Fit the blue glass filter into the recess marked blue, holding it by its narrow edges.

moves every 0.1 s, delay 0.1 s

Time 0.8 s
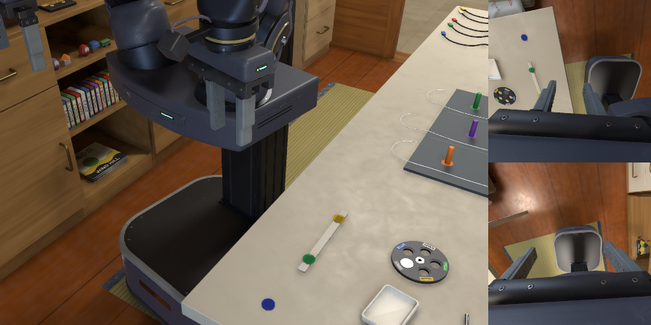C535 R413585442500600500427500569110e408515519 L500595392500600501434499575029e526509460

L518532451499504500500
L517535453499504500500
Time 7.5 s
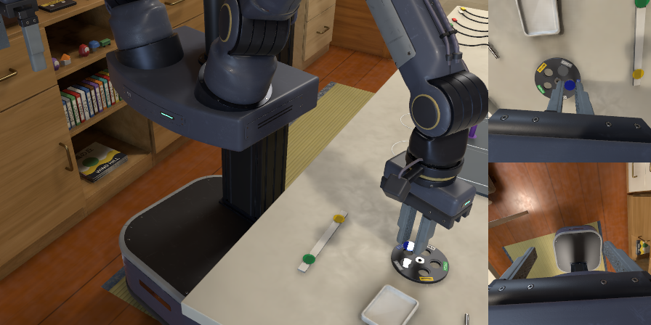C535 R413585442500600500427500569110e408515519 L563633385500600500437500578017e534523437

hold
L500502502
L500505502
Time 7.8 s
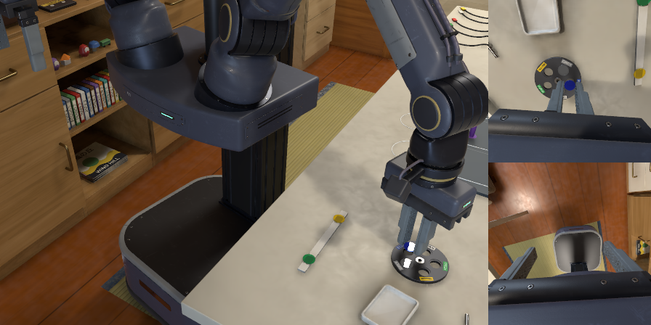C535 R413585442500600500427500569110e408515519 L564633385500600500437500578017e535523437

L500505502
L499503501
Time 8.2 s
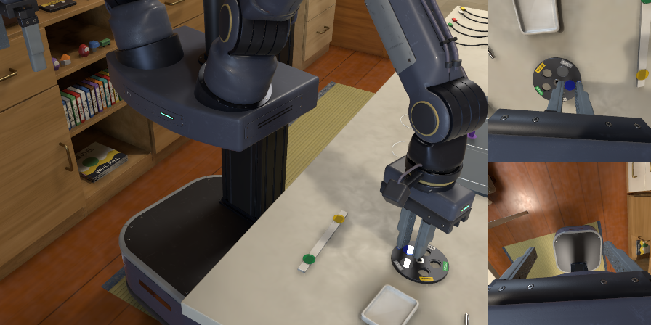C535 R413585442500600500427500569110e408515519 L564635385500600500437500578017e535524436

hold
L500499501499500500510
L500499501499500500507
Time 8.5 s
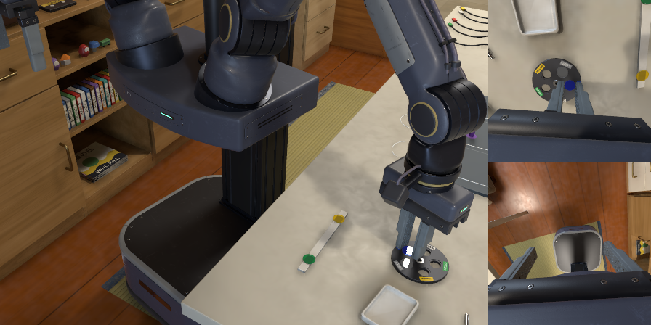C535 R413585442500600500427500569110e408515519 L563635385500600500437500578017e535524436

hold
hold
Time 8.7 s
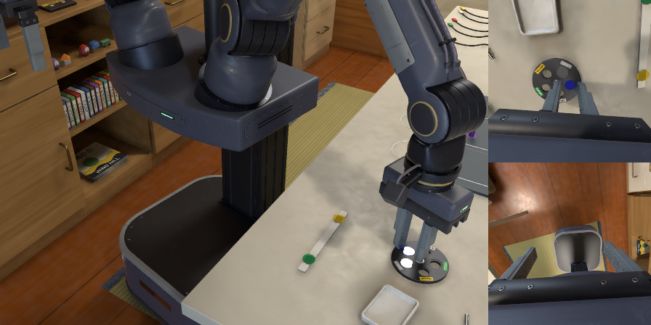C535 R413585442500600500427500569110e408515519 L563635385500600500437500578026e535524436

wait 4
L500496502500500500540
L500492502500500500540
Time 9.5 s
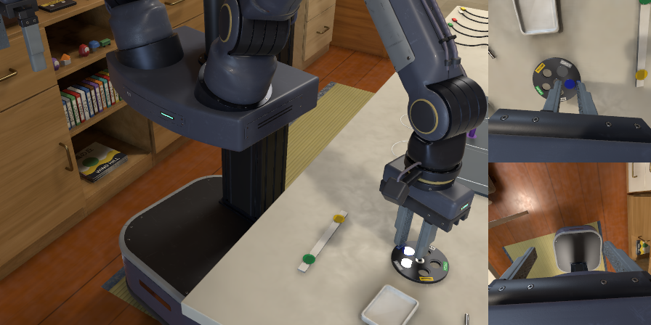C535 R413585442500600500427500569110e408515519 L563634385500600500437500578031e535523437

L501464501
L500456501
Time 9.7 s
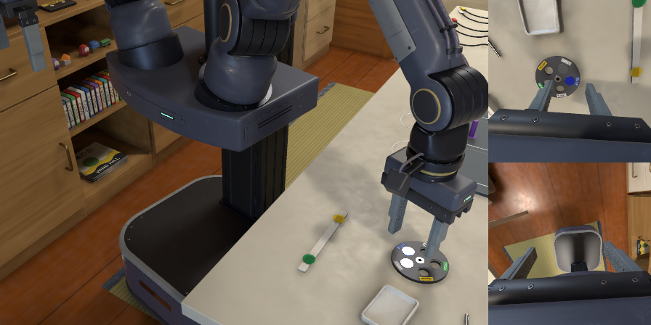C535 R413585442500600500427500569110e408515519 L563630385500600500437500578059e534521439

L500455501
L500462501
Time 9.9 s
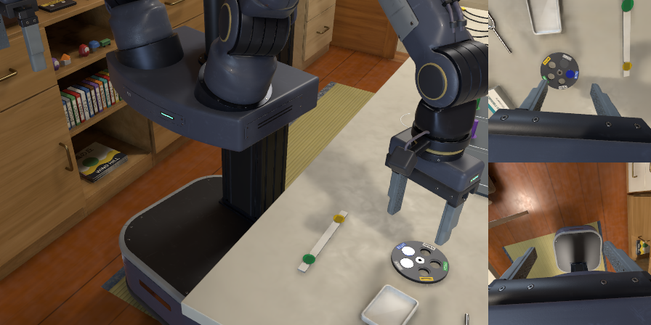C535 R413585442500600500427500569110e408515519 L564621385500600500437500578070e533518443

L500472501
L500480501
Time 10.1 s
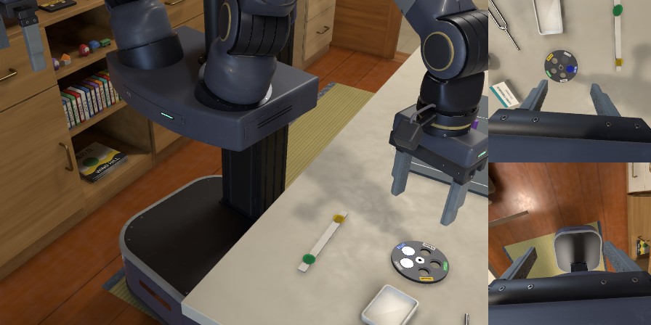C535 R413585442500600500427500569110e408515519 L564611385500600500437500578070e532515448

L500490501
hold
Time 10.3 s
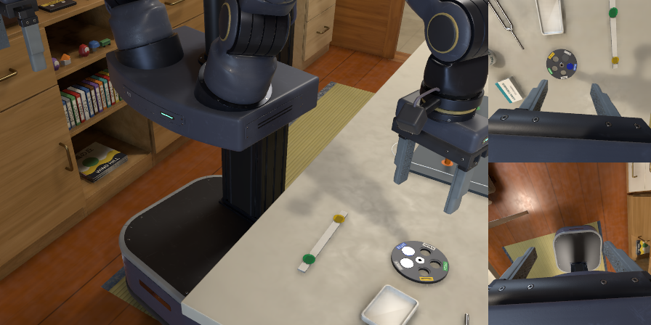C535 R413585442500600500427500569110e408515519 L563608385500600500437500578070e531515448

hold
hold
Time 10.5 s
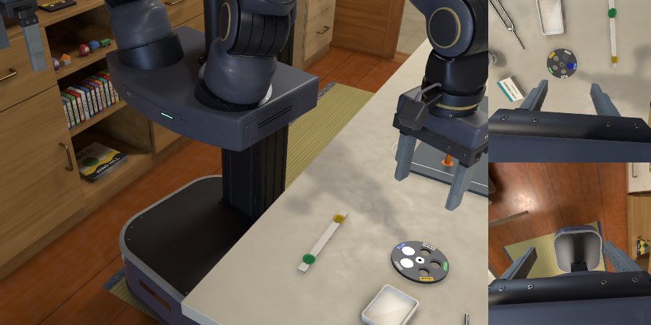C535 R413585442500600500427500569110e408515519 L564608385500600500437500578070e531515449

hold
hold
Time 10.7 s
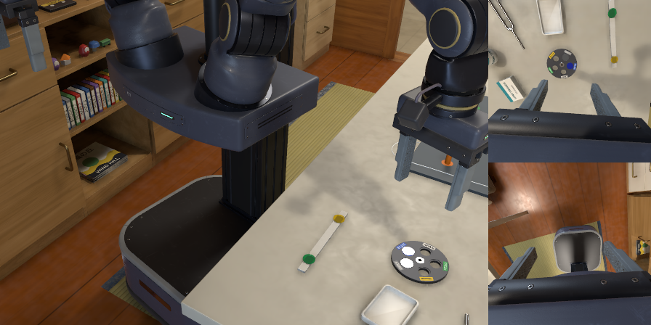C535 R413585442500600500427500569110e408515519 L564608385500600500437500578070e531515449

hold
hold
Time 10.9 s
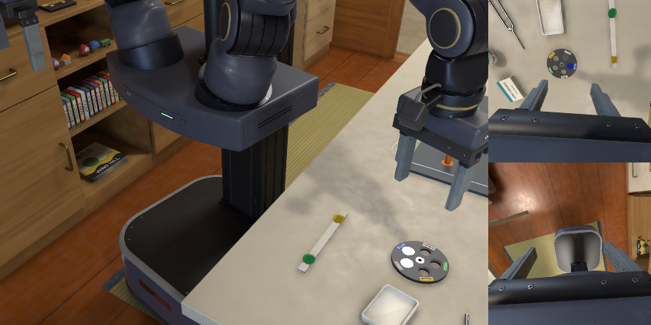C535 R413585442500600500427500569110e408515519 L564608385500600500437500578070e531515449

hold
hold
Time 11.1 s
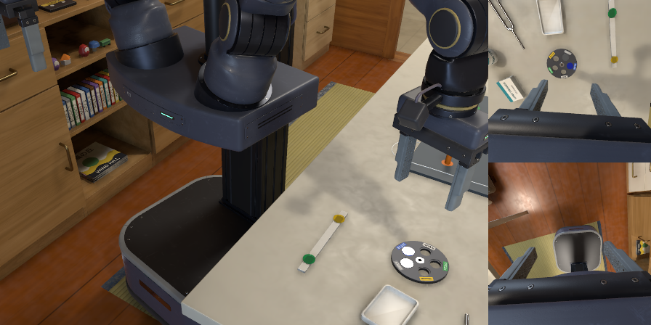C535 R413585442500600500427500569110e408515519 L564608385500600500437500578070e531515448

done
